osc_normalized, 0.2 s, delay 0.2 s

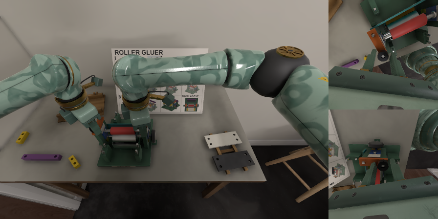R 422 71 152, 0 0 -100, -97 -25 0, 35. L 422 234 153, 0 0 -100, -63 -78 0, 35. Base. Head 0 49. Camera 167 0 535, 66 0 -75, 0 -100 0

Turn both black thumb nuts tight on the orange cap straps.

[-0.001, 0.000, 0.002, 0.001, -0.004, 0.623, 0.36, 0.000, 0.000, 0.000, 0.001, 0.001, 0.630, 0.36, 0.000, 0.000, 0.000, 0.000, 0.000]
